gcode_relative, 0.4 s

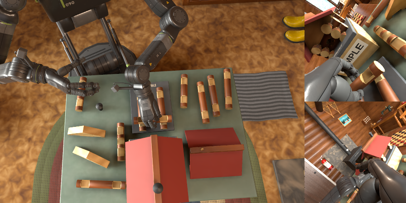R 438 -92 1079, -1 98 -18, 100 2 4, 96, tips 15 -12 123, 21 106 124, 4 106 125, -13 107 122, -28 104 102. L 619 59 838, 21 25 -95, -92 37 -11, 24, tips 15 -25 124, 24 -63 126, 7 -64 126, -10 -43 56, -22 -41 51. Base. Camera 890 -84 1850, -32 17 -93, 46 89 0

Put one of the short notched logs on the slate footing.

T2 G91 G1 X2.4 Y-0.8 Z-5.0 A0.7 B0.3 C1.5 S9.4
